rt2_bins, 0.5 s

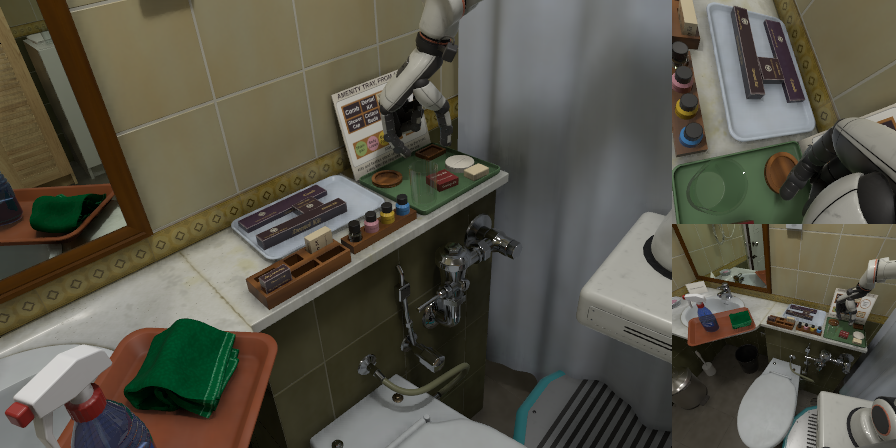R 565 79 98, -20 -25 -95, 81 50 -30, 39, tips 22 25 177, 22 109 178, 9 62 105, -14 57 93, -30 55 84. Base. Camera -34 878 577, 63 -55 -55, -71 -69 -12

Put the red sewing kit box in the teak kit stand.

0 121 113 135 152 144 195 181 128 128 128 128 128 128 128 128 128 128 128 128 128 128 128 128 128 128
